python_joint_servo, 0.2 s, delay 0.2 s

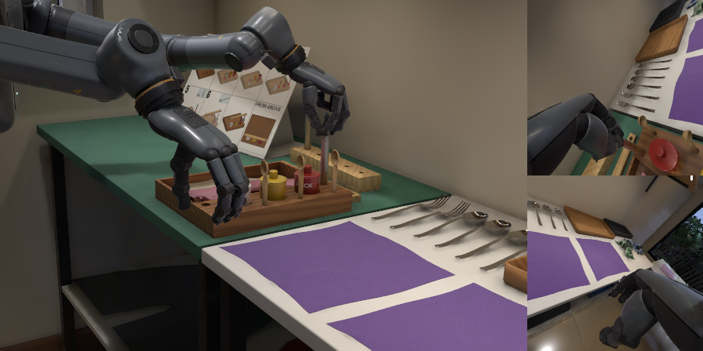R joints 103 136 -122 140 48 -61 76, 412 -489 956, 0 -1 -100, 76 -65 0, 55, tips 16 11 124, 27 82 125, 6 83 125, -16 83 121. L joints 71 19 -59 75 35 -73 52, 698 -78 955, 9 4 -100, -97 24 -7, 0, tips 17 -37 123, 23 -47 122, 6 -61 125, -14 -43 57. Torso joints 599. Base. Camera 294 -1378 1264, 20 94 -29, 98 -21 2
right.servo_j([1.793, 2.381, -2.134, 2.448, 0.842, -1.066, 1.329])
right.gripper.move(0.055)
right.move_thumb(0.016, 0.011, 0.124)
right.move_index(0.027, 0.082, 0.125)
right.move_middle(0.006, 0.083, 0.125)
right.move_ring(-0.016, 0.083, 0.121)
left.servo_j([1.242, 0.325, -1.023, 1.308, 0.617, -1.282, 0.915])
left.gripper.move(0.000)
left.move_thumb(0.017, -0.037, 0.123)
left.move_index(0.023, -0.047, 0.122)
left.move_middle(0.006, -0.061, 0.125)
left.move_ring(-0.014, -0.043, 0.057)
torso.move(0.599)
base.move(0.000, 0.000, 0.000)

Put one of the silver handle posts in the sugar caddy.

right.gripper.move(0.056)
right.move_index(0.026, 0.083, 0.125)
right.move_ring(-0.015, 0.083, 0.121)
left.servo_j([1.227, 0.321, -1.031, 1.305, 0.602, -1.268, 0.921])
left.move_thumb(0.021, -0.068, 0.108)
left.move_index(0.023, -0.035, 0.116)
left.move_middle(0.006, -0.037, 0.111)
left.move_ring(-0.013, -0.043, 0.057)
